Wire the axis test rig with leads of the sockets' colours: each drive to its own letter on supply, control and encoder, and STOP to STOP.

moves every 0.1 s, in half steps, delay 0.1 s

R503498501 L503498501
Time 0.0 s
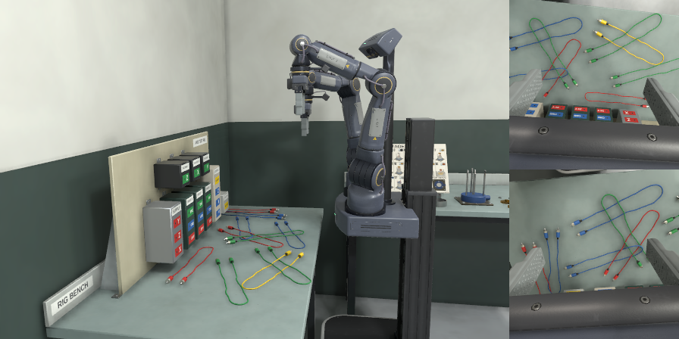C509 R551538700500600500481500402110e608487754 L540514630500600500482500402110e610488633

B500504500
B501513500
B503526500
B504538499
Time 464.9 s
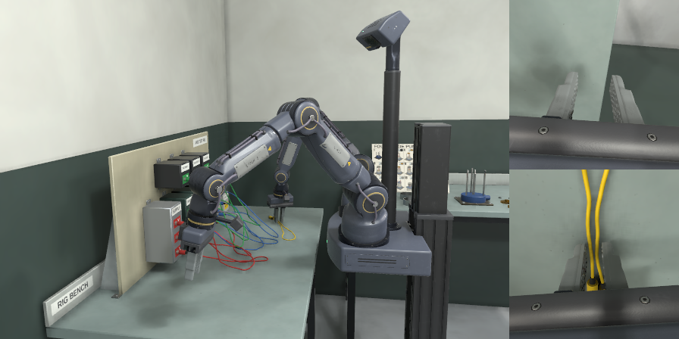C509 R524640728494598520405500469022e553511699 L460605496480598504480500402034e529513535

hold
R500496500
R503476497
R506450492
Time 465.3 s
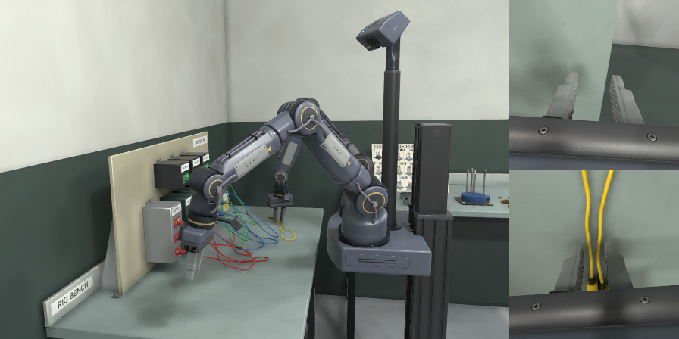C509 R524640728494598520405500469022e553511699 L460605496480598504480500402034e529513535

R506428486
R507418483
R508424485
R505444490
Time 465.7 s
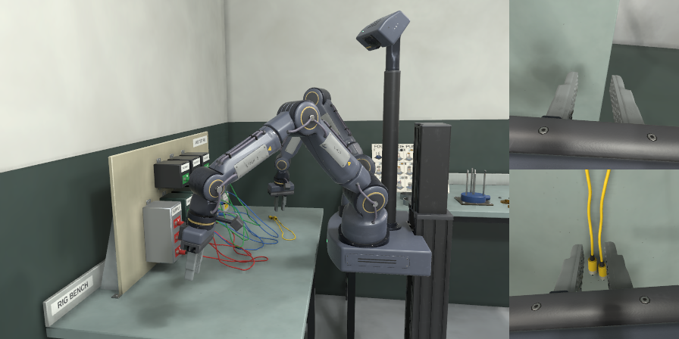C509 R525622725493598520405500469022e567499694 L460605496480598504480500402034e529513535

R503468495
R501488497
hold
hold
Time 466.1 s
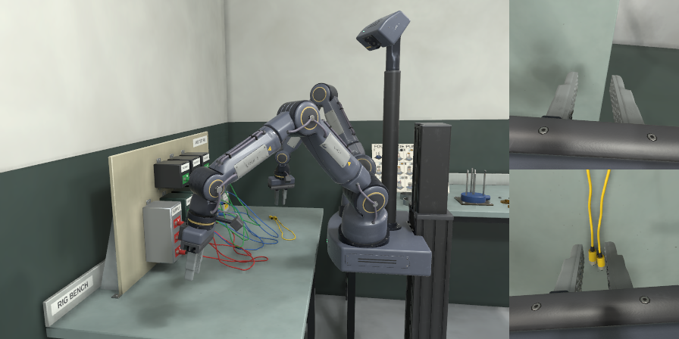C509 R525618724494598520405500469022e571497693 L460605496480598504480500402034e529513535

hold
hold
hold
hold
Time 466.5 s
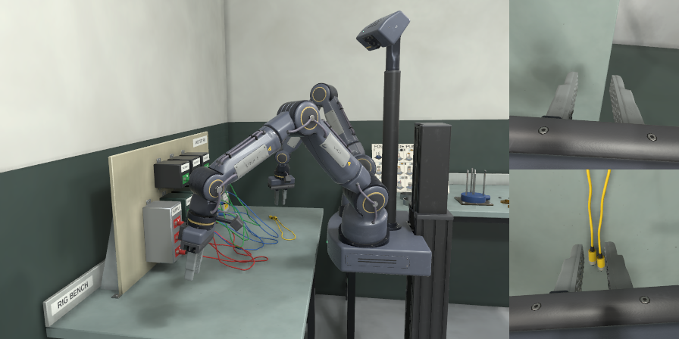C509 R525618724494598520405500469022e571497693 L460605496480598504480500402034e529513535

hold
hold
hold
hold
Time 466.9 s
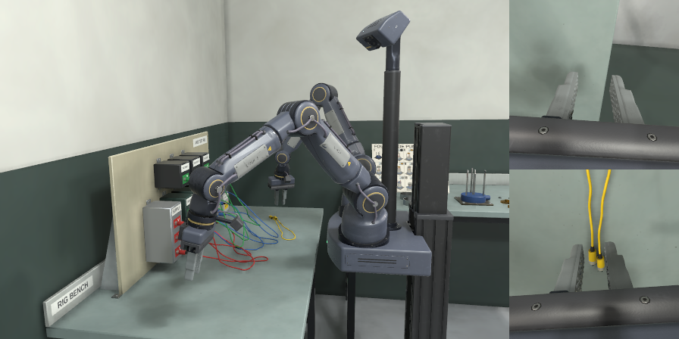C509 R525618724494598520405500469022e571497693 L460605496480598504480500402034e529513535

hold
R493510523505500503512
R483522545511500503500
R477530560514500504500
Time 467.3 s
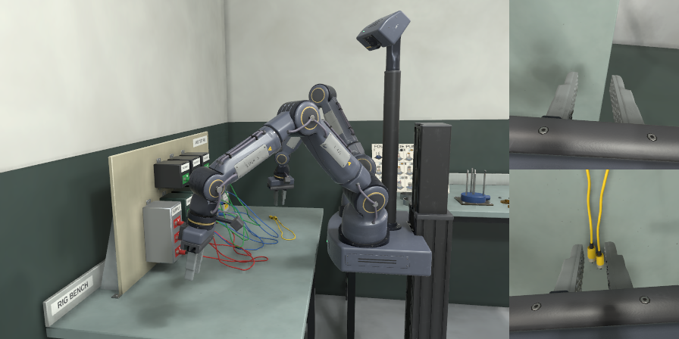C509 R524620727493597522405500469022e569498694 L460605496480598504480500402034e529513535

R474532565516498505500
R477528560514498506500
R481520546512500505500
R490510528508500504500
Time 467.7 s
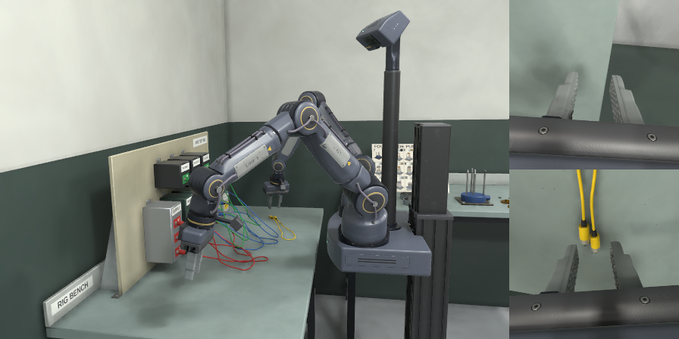C509 R518627741490594533405501468034e557506695 L460605496480598504480500402034e529513535

hold
hold
hold
R494516521500500500491
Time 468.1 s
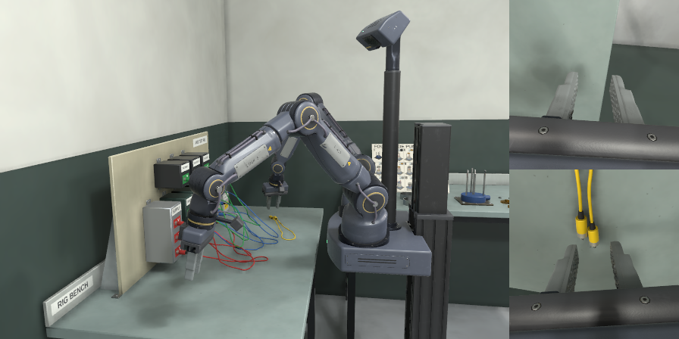C509 R517627742489593534405500468034e556506694 L460605496480598504480500402034e529513535

R485532540
R485542547
R488540542
R492540530
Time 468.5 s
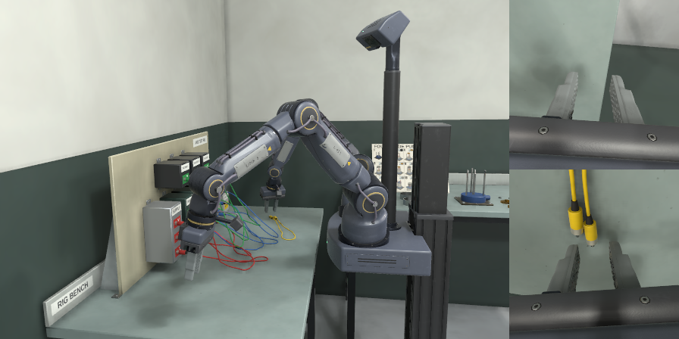C509 R514635750489593534405501468025e551514702 L459605496480598504480500402034e529513535

R495540516
R503526497
R509508481
R512500471
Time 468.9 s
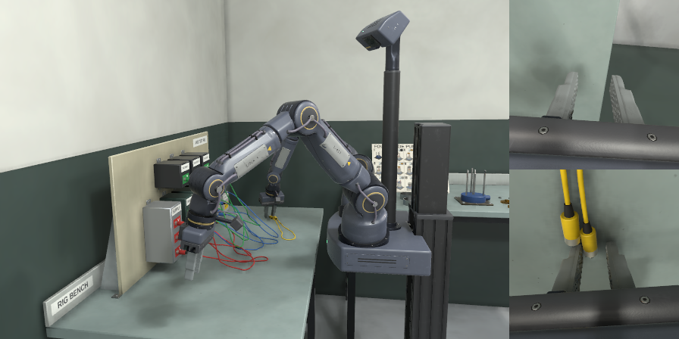C509 R514641751489593534405500468025e547518702 L460605496480598504480500402034e529513535

R510500472
R507500483
R505500494
hold
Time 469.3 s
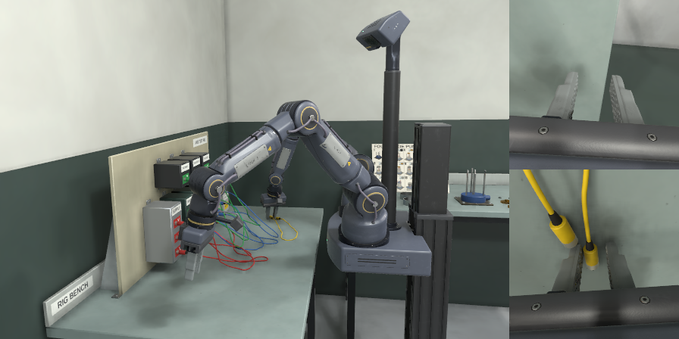C509 R515641747489593534405500468025e546517699 L460605496480598504480500402034e529513535

R503500501500500500475
hold
R502500499
hold
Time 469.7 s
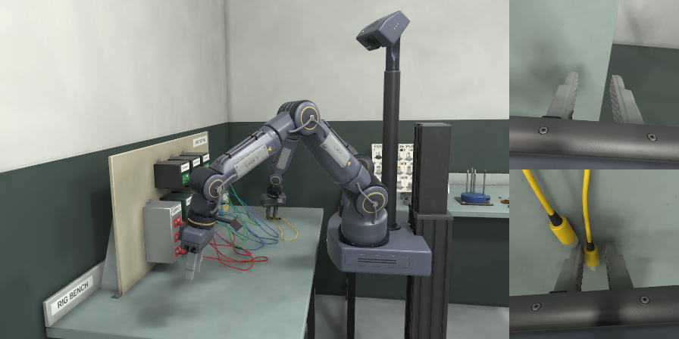C509 R515641747489593534405500468016e546517699 L460605496480598504480500402034e529513535

hold
hold
hold
hold
R499466498500494500500
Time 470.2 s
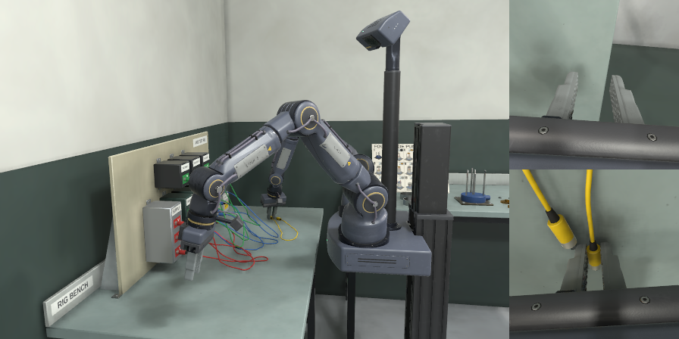C509 R515641747489593534405500468014e546517699 L460605496480598504480500402034e529513535

R496432495500486500500e557452509
R483410480498478501500e575440506
R470402465498468501500e577444497
R454404445500460500500e567452492
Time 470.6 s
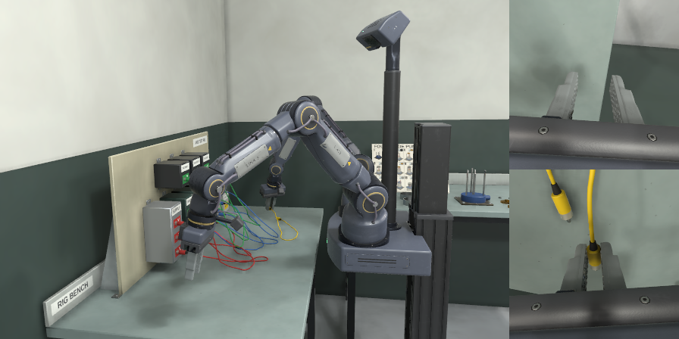C509 R513627744484593532410500456014e556509700 L460605496480598504480500402034e529513535

R443416432500456500500
R438424427500454500500
R437424425500452500500
R439424427500454500500
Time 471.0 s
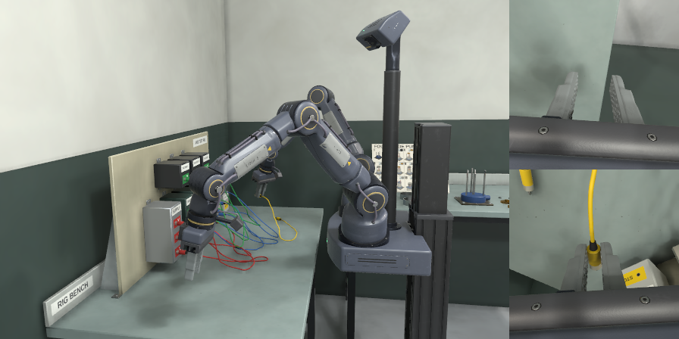C509 R500609729475593526429500429014e568500698 L460605496480598504480500402034e529512535

R437422425500452500500
R437426425498454501500
R437432432498456501500
R430450449500460500500
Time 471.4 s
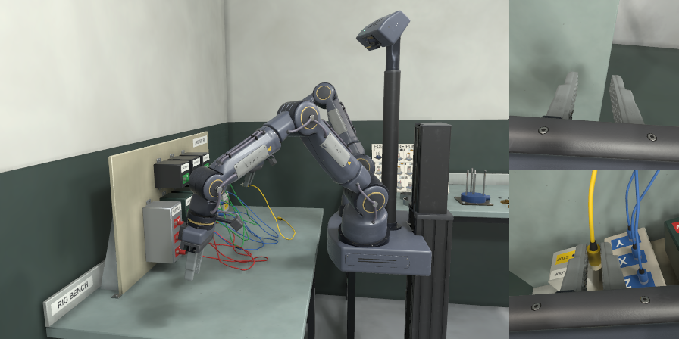C509 R484591711467593514462500408014e572498697 L460605496480598504480500402034e529512535

R427472468500468500500
R432494490499478503500
R442506501499484503500
R468508504
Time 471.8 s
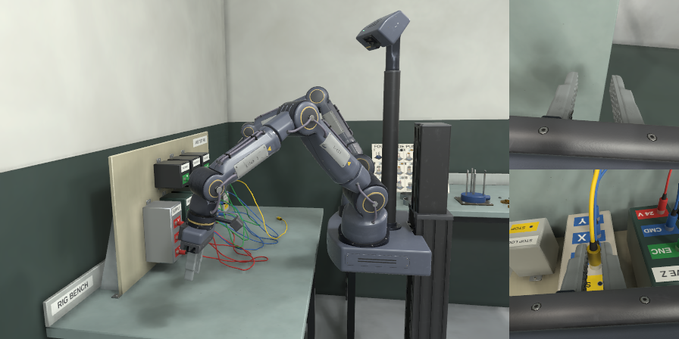C509 R469588707465594507480500402014e563503698 L459605496480598504480500402034e529512535

R490502503
hold
hold
R487496504
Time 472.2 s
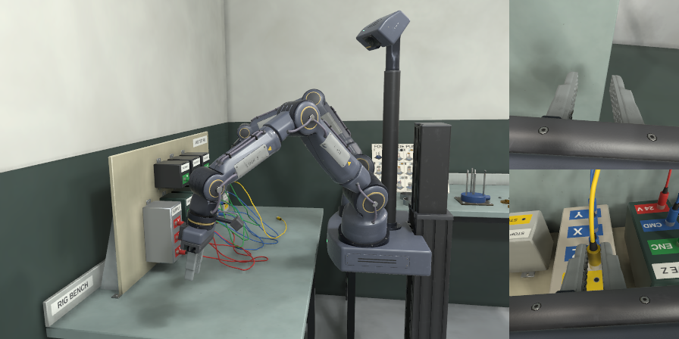C509 R468588708465593507481500402014e561504699 L460605496480598504480500402034e529512535

R473494508
R473496508500498500500
R479498507
R483498505
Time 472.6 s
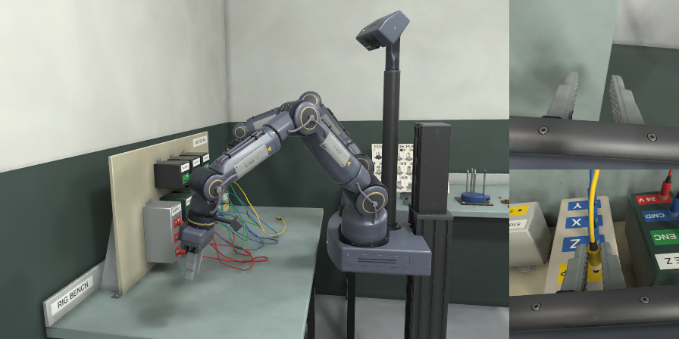C509 R462588709465593506481500402014e557507699 L459605496480598504480500402034e529512535

R483498505
R478498505
R476498505
R481498506
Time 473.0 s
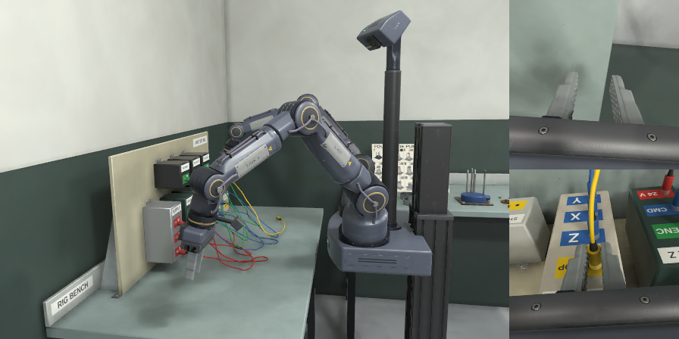C509 R460588709467594506481500402014e554510699 L460605496480598504480500402034e529513535

R485498505
R493498504
R501498502
R503498501
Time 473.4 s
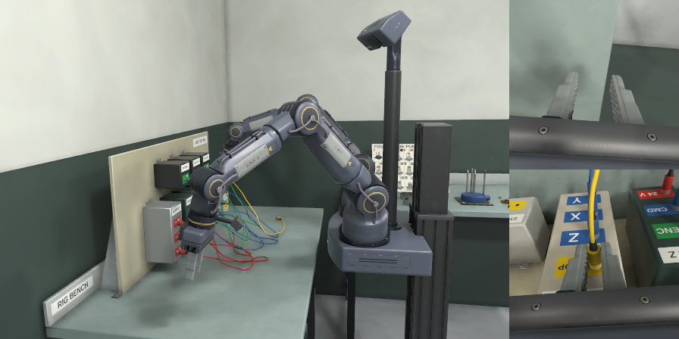C509 R460588709466594506481500402014e554509699 L460605496480598504480500402034e529513535

hold
hold
R502498499501500502520
hold
hold
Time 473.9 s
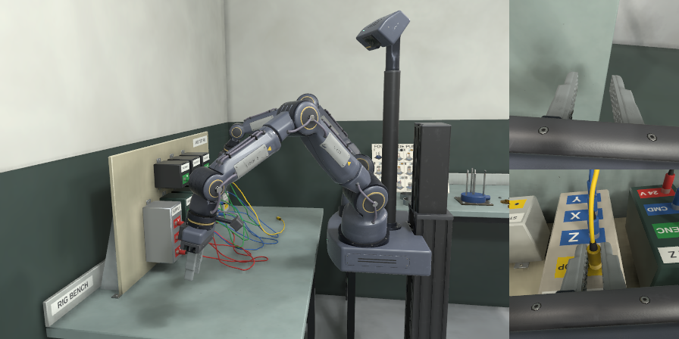C509 R460588709465593507481500402014e555509699 L460605496480598504480500402034e529512535

hold
R503498501
hold
R506494500
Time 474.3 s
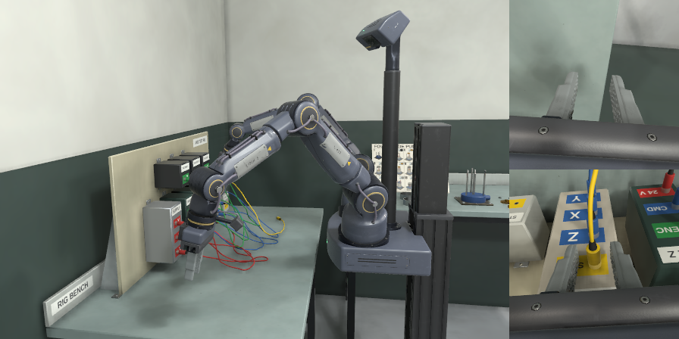C509 R460588709465593507481500402034e555508699 L460605496480598504480500402034e529512535

R524474497500504500500
R545452496499508498500
R571452507499520498500
R589474523500534500500
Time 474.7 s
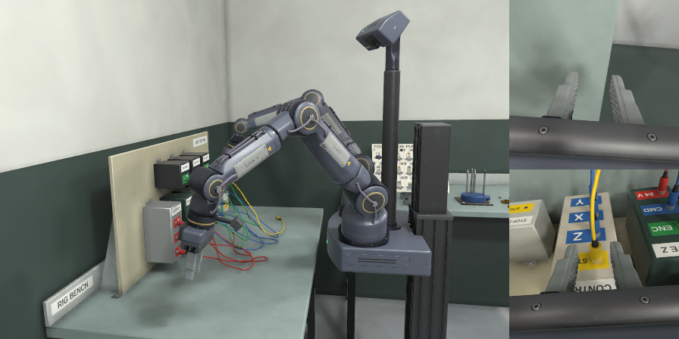C509 R466581709466594508477500403034e560505698 L460605496480598504480500402034e529512535

R578528543500542500500
R564576558500546500500
R562596558500546500500
R575594554500546500500
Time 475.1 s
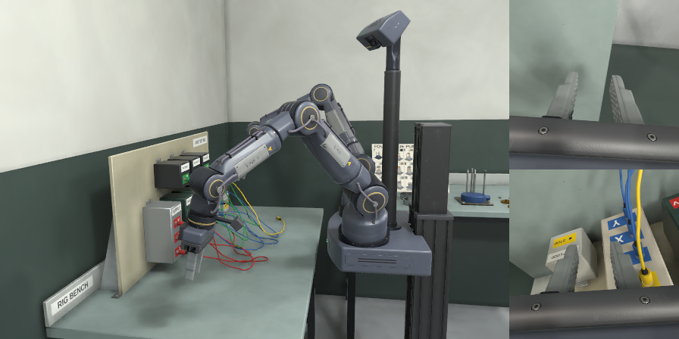C509 R482590718470593519447500415034e569499696 L460605496480598504480500402034e529513535

R586586548500542500500
R595582544500538500500
R600578538500536500500
R602572533500536500500
